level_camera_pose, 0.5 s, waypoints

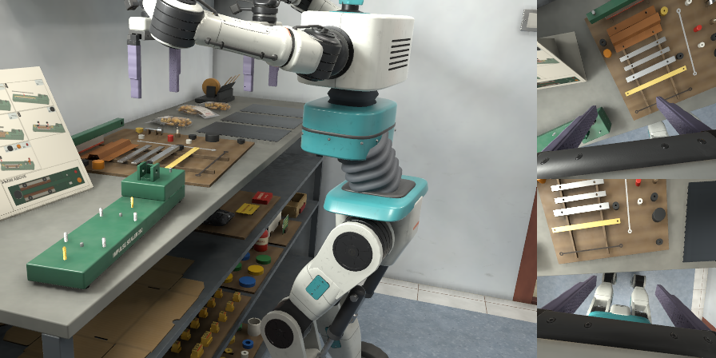R -9 209 1514, 0 100 0, 47 0 88, 128. L -258 209 1316, 0 100 0, 48 0 88, 128. Base. Camera 428, 2 30 95, 100 -5 0
R498552629500600500547500588128 L435552579500600500548500588128 B500500500

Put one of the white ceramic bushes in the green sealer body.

B500500391
